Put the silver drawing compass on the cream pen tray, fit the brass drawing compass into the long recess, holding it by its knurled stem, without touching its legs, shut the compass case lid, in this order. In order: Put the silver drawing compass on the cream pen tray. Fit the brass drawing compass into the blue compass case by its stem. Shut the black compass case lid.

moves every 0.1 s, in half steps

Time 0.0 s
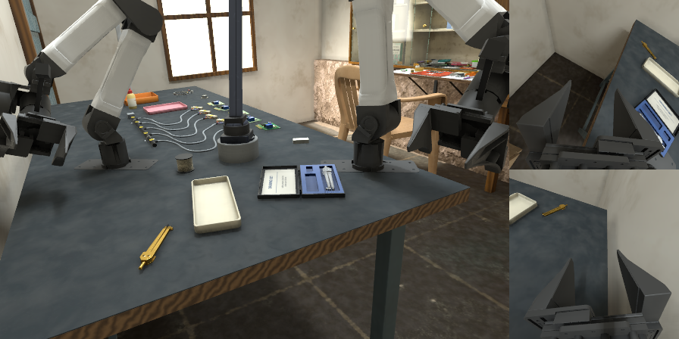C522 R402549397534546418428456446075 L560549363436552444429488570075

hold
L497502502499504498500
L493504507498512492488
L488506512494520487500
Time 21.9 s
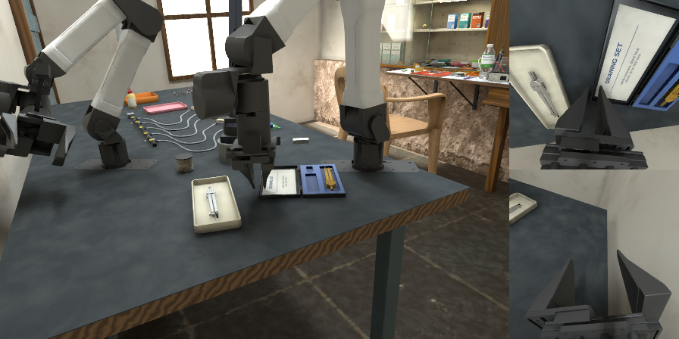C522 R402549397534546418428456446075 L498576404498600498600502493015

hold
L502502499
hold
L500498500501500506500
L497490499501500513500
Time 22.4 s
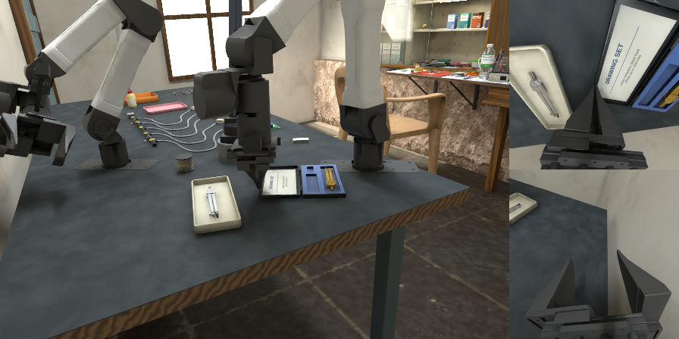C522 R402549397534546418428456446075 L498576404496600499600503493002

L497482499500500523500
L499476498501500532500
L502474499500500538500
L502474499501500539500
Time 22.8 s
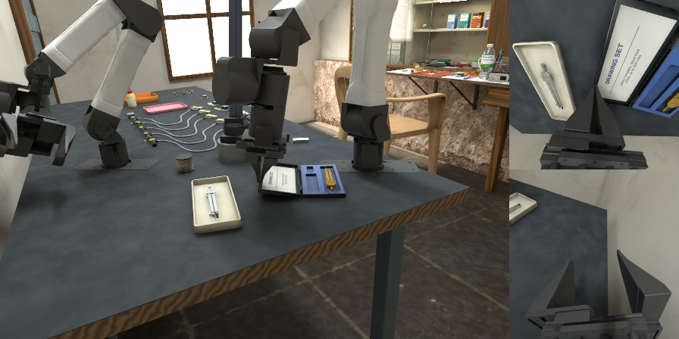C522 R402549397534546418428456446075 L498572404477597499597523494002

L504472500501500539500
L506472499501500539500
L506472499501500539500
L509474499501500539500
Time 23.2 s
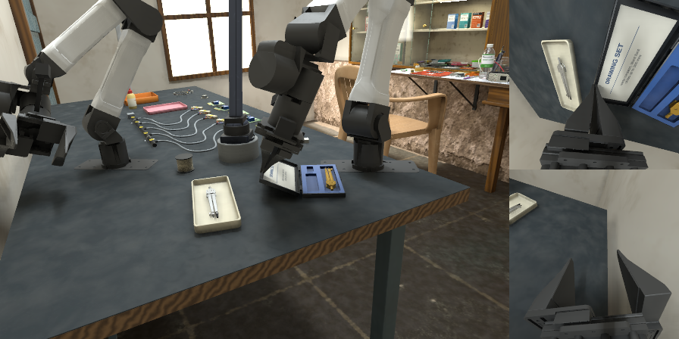C522 R402549397534546418428456446075 L499567404453588501588547494002

L511474498501500539500
L512474497501500539500
L513476499501500539500
L515476498499500540500
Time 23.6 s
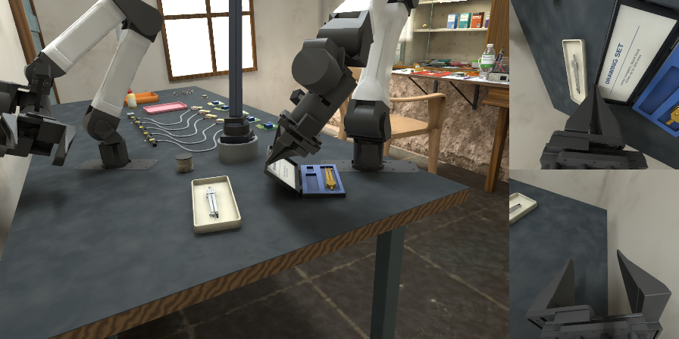C522 R402549397534546418428456446075 L502563403431573502572569496002

L517478497501500539500
L518480496501500539500
L515484498498500532511
L506488499497500518500
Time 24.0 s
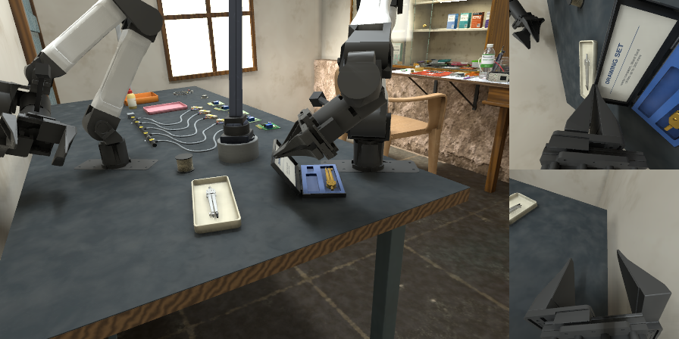C522 R402549397534546418428456446075 L505559403417555502555583497002

hold
L499498498
hold
L500498500499500503500
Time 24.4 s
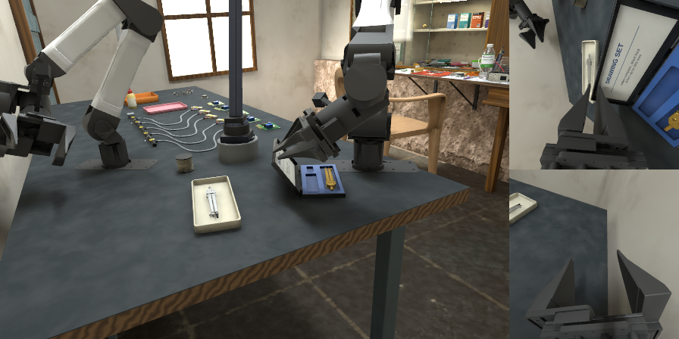C522 R402549397534546418428456446075 L506559403415552502552585497013

L500498500500500496517
L500498500497500480500
L501496497496500467500
L499498498496502463500
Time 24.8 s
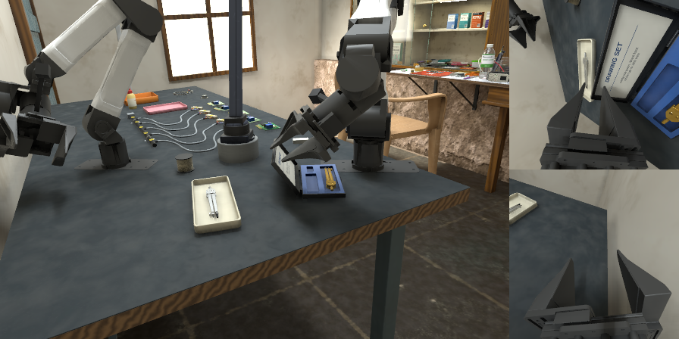C522 R402549397534546418428456446075 L506558403421561501561579496030

L497502499498502462500
L497504502499500461500
L497506502499500461500
L498506501498500462500
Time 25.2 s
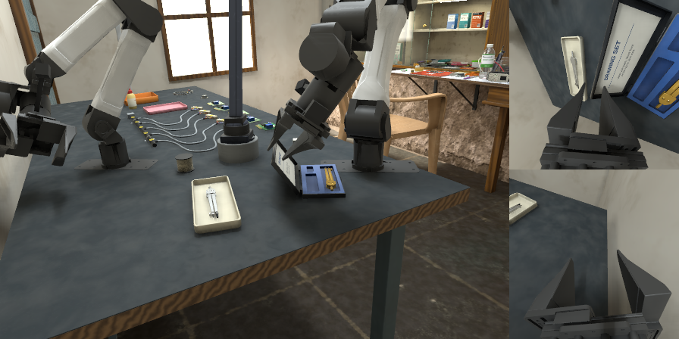C522 R402549397534546418428456446075 L505559403440580500580560494030

L498506501499500463500
L498504501500500462500
L498504501499500461500
L500506500498500462500
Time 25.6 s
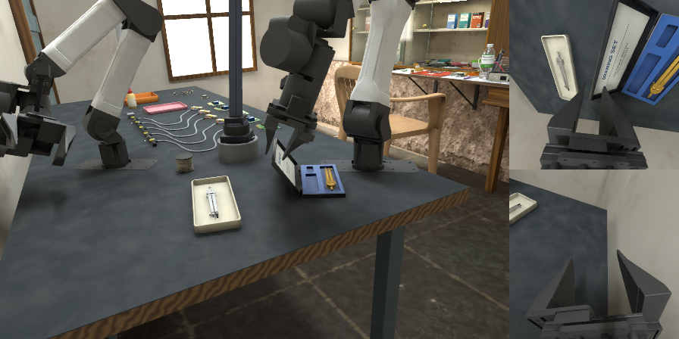C522 R402549397534546418428456446075 L505560403463593500593537494030

L501506502498500462500
L503506501499500461500
L503504501500500462500
L503506501499500463500
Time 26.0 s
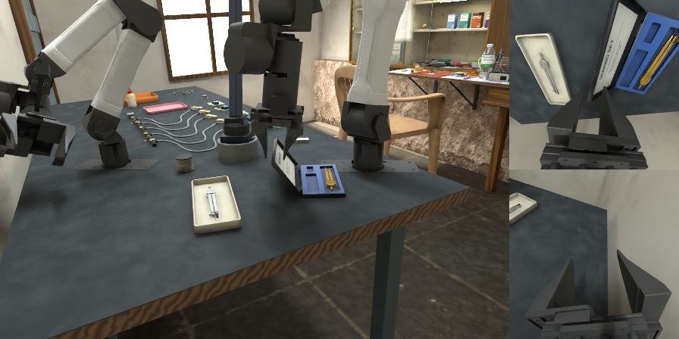C522 R402549397534546418428456446075 L505562403485599498599515494030

L501504502498500462500
L503504501499500461500
L502502499499500461492
L504500500498500462500
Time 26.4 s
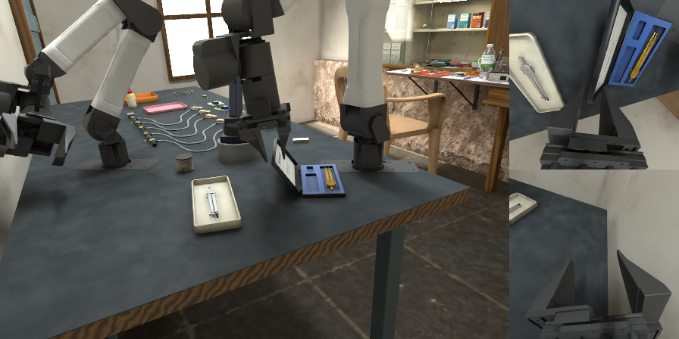C522 R402549397534546418428456446075 L506562403515599497599485494028

L503500501498500471500
L500500500500500484500
hold
hold
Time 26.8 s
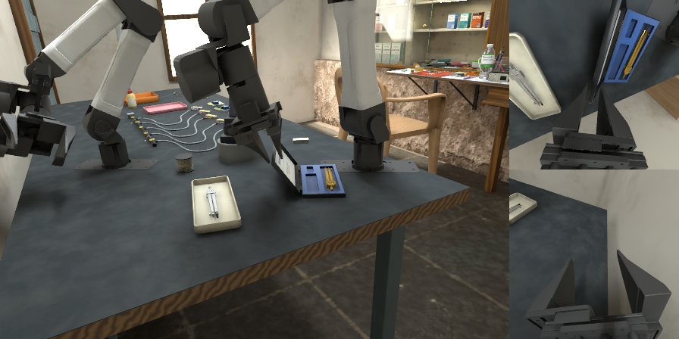C522 R402549397534546418428456446075 L506562403528596497596472494022

L500500500500500500478
hold
L498500501
hold
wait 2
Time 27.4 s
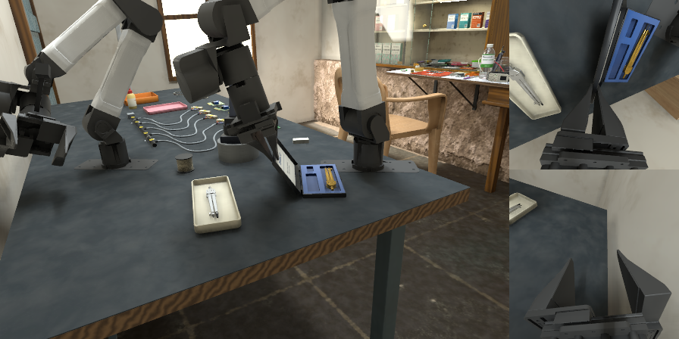C522 R402549397534546418428456446075 L506562403528596497596472494008

L507494500500500516500
L513490499501500532500
L519488500501500544500
L520488497501500544500
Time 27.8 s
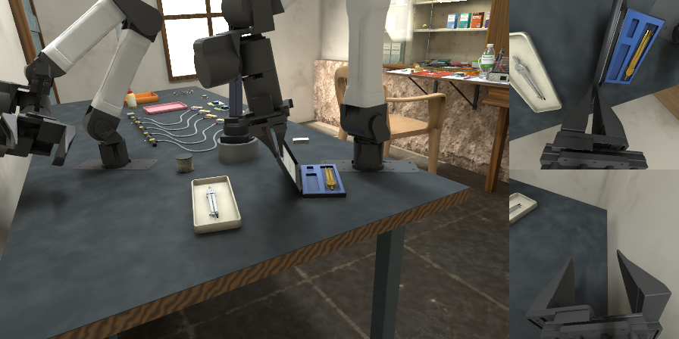C522 R402549397534546418428456446075 L509561403511599498599489494008

L522490498500500542500
L522490498502500541500
L525492499500500542500
L525494499500500542500
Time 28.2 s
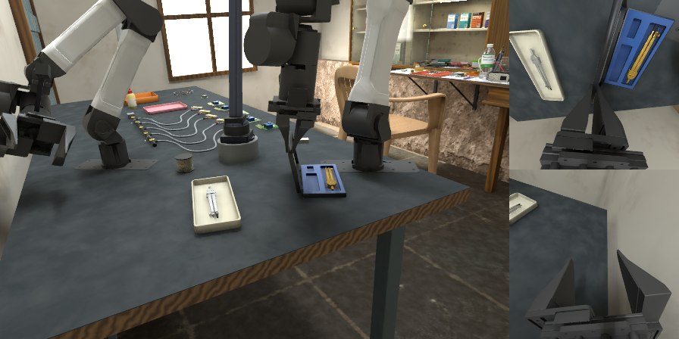C522 R402549397534546418428456446075 L513559403482598499598518494008

L525496499500500542500
L524498497500500542500
L526500496500500542500
L523500495498500539510
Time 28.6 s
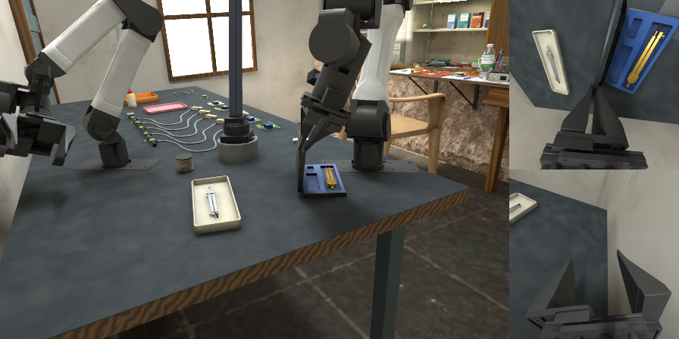C522 R402549397534546418428456446075 L518558402453588499588547495008

L515502498497500525508
L509502499499500510508
L513508499499502487500
L522512501500502469500
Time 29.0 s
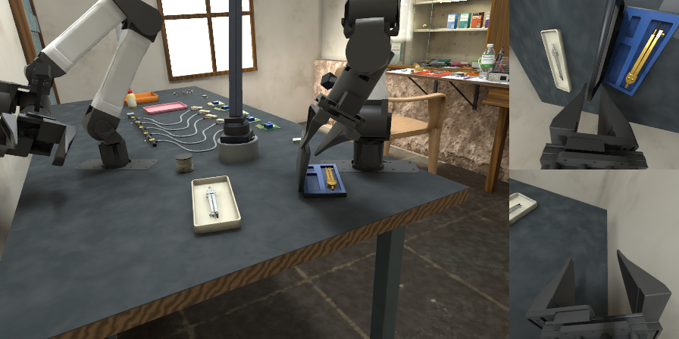C522 R402549397534546418428456446075 L520558402445583499583555495026

L528510499499500461500
L531508500497500457500
L532510499497500457500
L532512499500500458500
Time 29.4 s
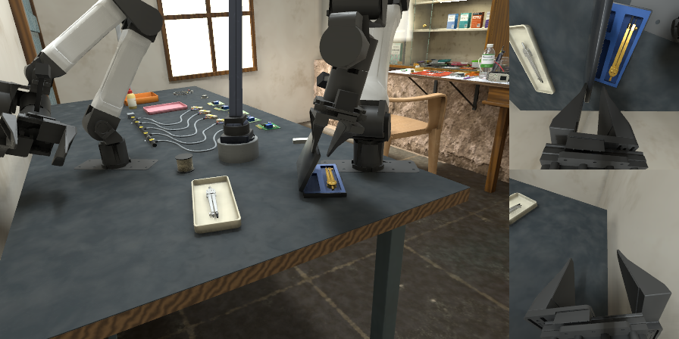C522 R402549397534546418428456446075 L526560402472596497596528493026

L532516499500500458500
L531518500499500456500
L529520501497500457500
L526522500500500458500
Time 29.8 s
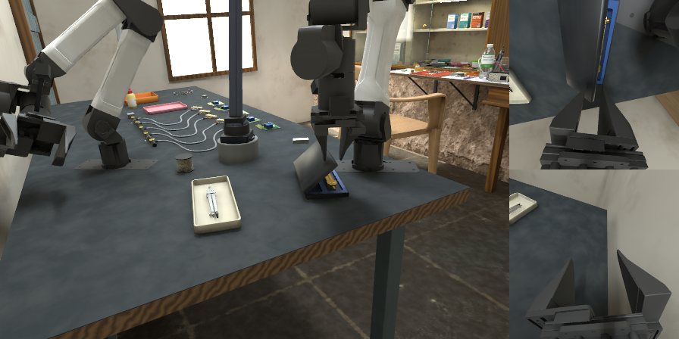C522 R402549397534546418428456446075 L532564401500600496600499493026

L523524503501500464500
L519526505501500471500
L514524503
L511522503
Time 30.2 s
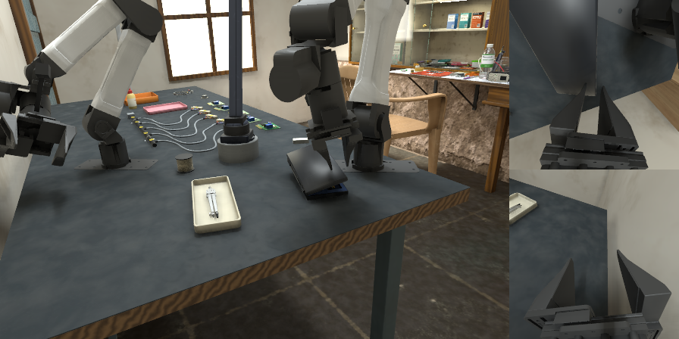C522 R402549397534546418428456446075 L534567401518598495598482494026

L511524503501500495500
L509528504
L509530504
L511532503
L511534503
L509536504
L509538504
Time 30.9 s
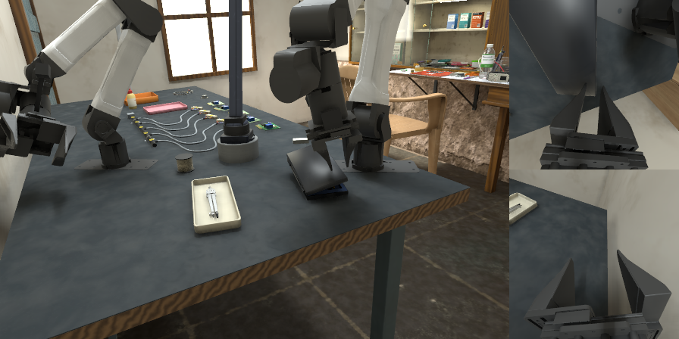C522 R402549397534546418428456446075 L535568401518598495598482493026

L511540503
L511542503
L511544503
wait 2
L508524502
L512502500
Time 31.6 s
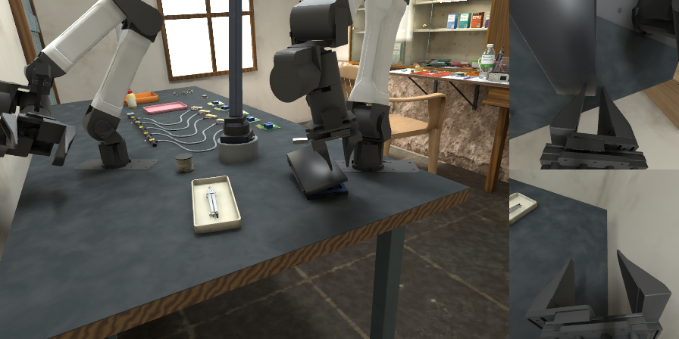C522 R402549397534546418428456446075 L535568401517598495598482493026

L519470489501498497500
L524438471498500501534
L527420444494500509500
L531422432491502512540
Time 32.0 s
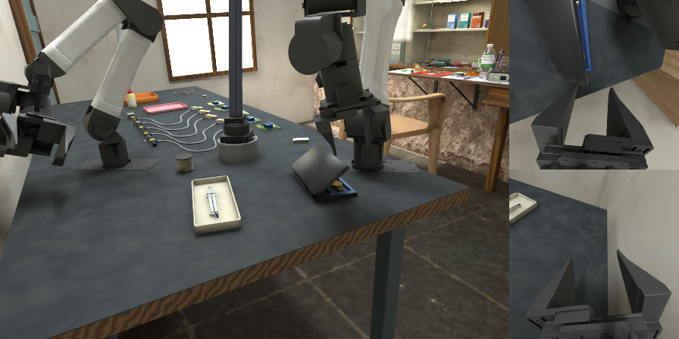C522 R402549397534546418428456446075 L539556394515599494599485494065

L529444445493502511521
L524464459496502509500
L515484479
hold
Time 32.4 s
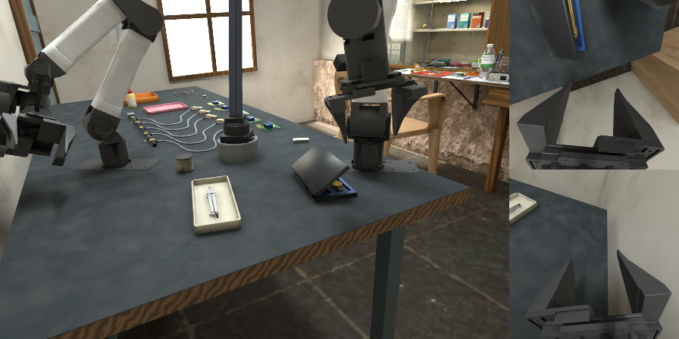C522 R402549397534546418428456446075 L543550387510599492599490493075

hold
hold
L487502517502492503475
L473508536502484508460
L461516555503478512460
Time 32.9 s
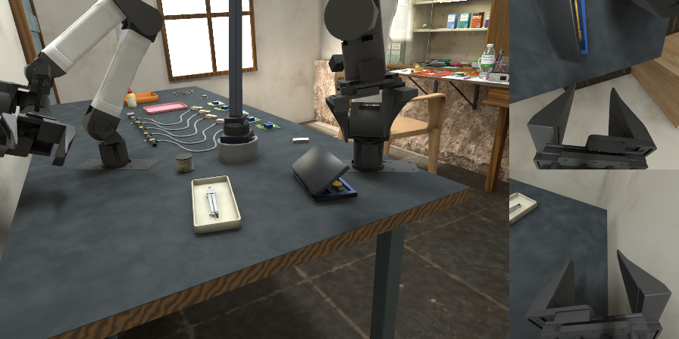C522 R402549397534546418428456446075 L541551390508599492600492498049

L454522566504474514460
L454530563506474513469
L461536555506476513500
L470544539504482510500
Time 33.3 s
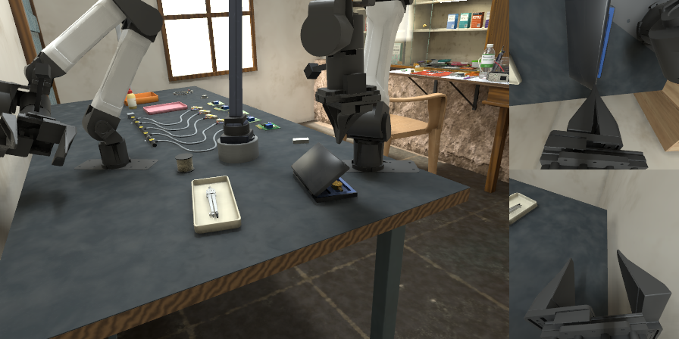C522 R402549397534546418428456446075 L532556402500600496599501515000

L482544525501490506500
L496538512
L504528507
L508522505500500500500
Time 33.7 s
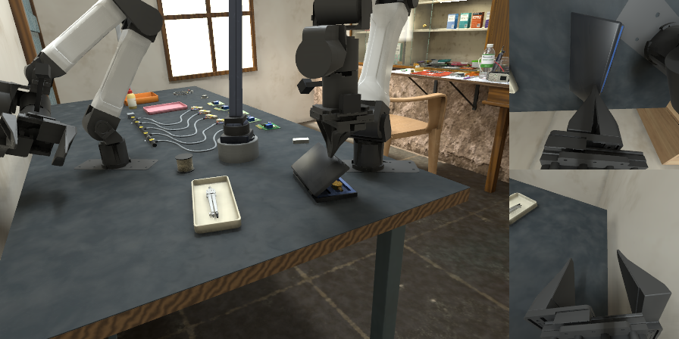C522 R402549397534546418428456446075 L531564405497600497598503519000

L511520503
L513524506
L513526506
L510526505
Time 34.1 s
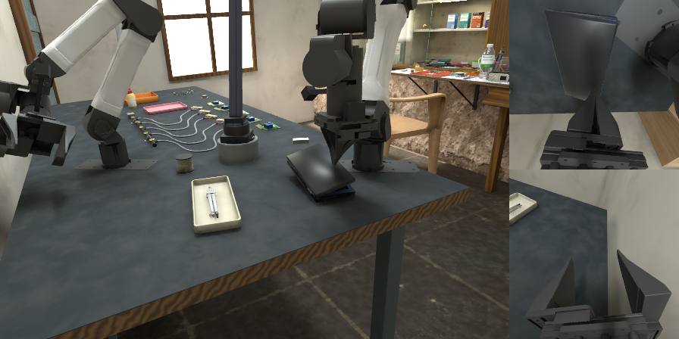C522 R402549397534546418428456446075 L533567405497600496598504520000

L512528504
L513532506
L513534506
L513536506
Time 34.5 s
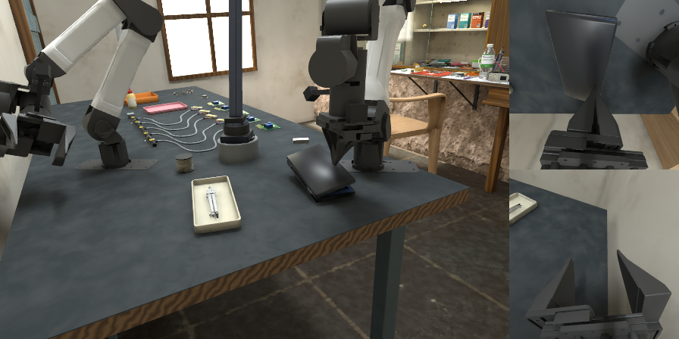C522 R402549397534546418428456446075 L533568405494600496598507520000

L513538506
L515540505
L515540505
L515542505
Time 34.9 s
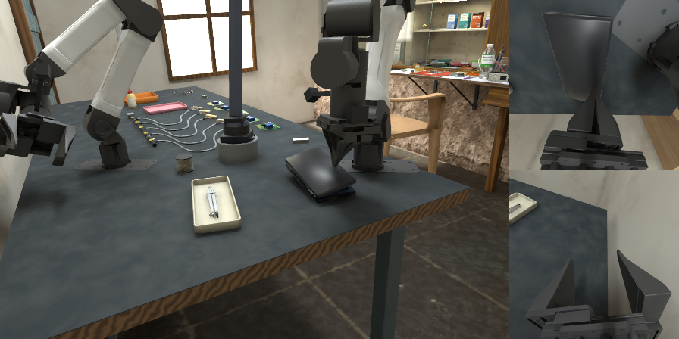C522 R402549397534546418428456446075 L533568405494600496598507520000

L512528504
hold
hold
hold
hold
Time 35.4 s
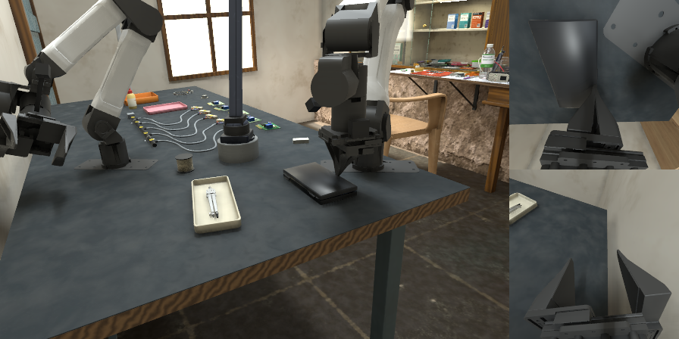C522 R402549397534546418428456446075 L535574407497600499598503520000

L500502493
L500506493
hold
L503506498
hold
L503506498
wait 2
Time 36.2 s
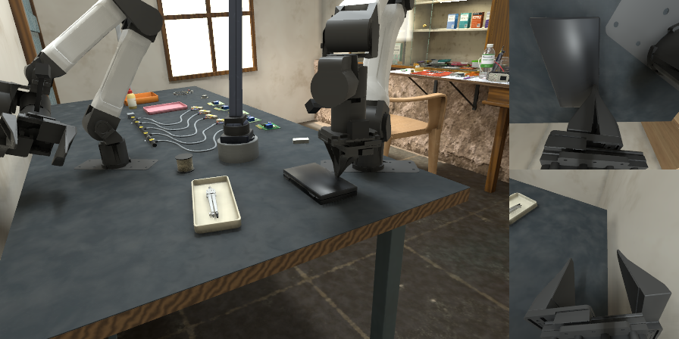C522 R402549397534546418428456446075 L534574406496600498598504520000

L504486500
L504464495496500498520
L502436473492504498500
L500420451486506497540
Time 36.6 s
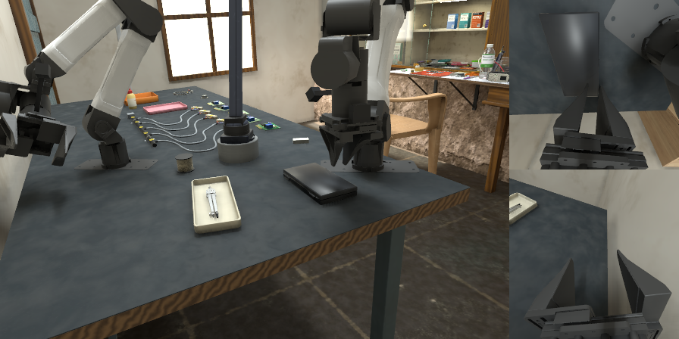C522 R402549397534546418428456446075 L535565403497600495598504518031

L498430443484510496530
L501448443484510496500
L503462447485508495500
L504464441485508495525
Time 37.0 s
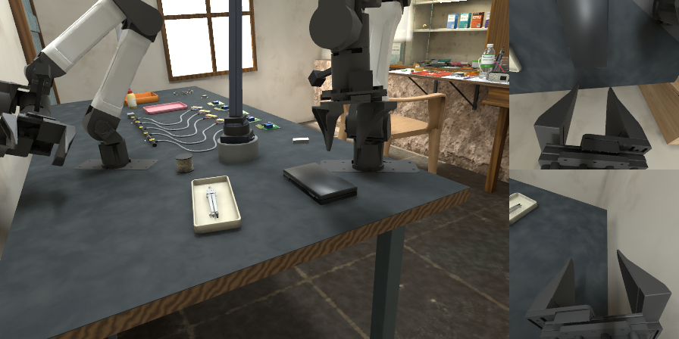C522 R402549397534546418428456446075 L534555392499599483599503512061

L502466426482512494500
L502470415478514495500
L500478427481512495500
L502486450486508497500
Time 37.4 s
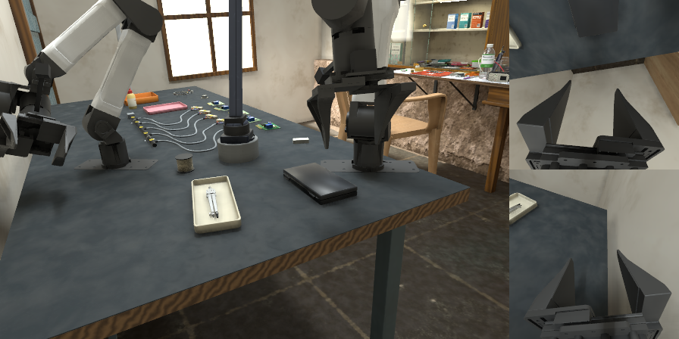C522 R402549397534546418428456446075 L534550379500596472600501504075

L500494474
hold
L501498495497500499500
hold
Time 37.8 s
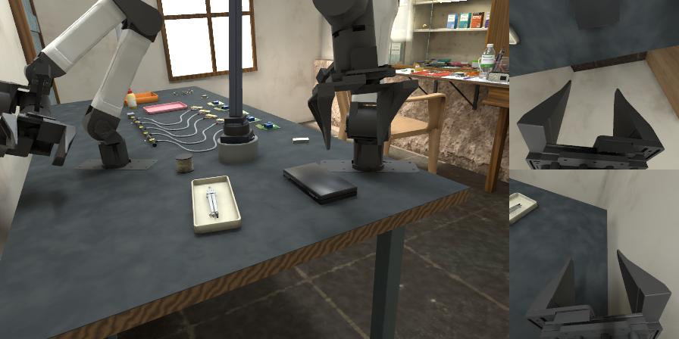C522 R402549397534546418428456446075 L534550376501595470600500502075

hold
hold
hold
hold
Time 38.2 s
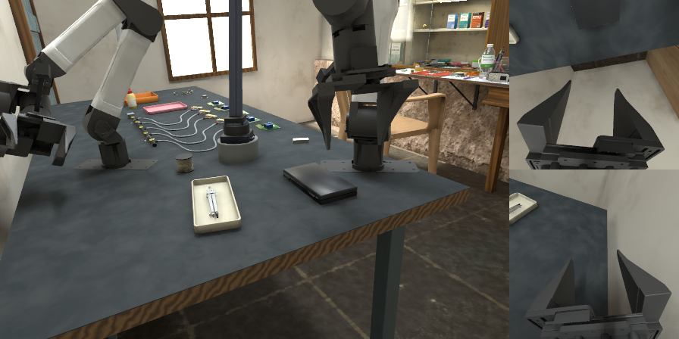C522 R402549397534546418428456446075 L534550376500595470600500502075

hold
hold
hold
hold
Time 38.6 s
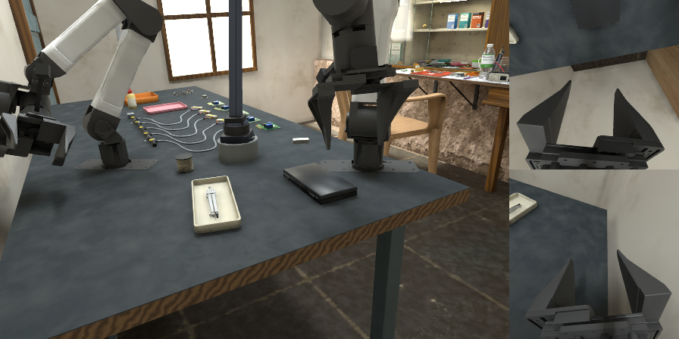C522 R402549397534546418428456446075 L534550376500595470600500502075

done
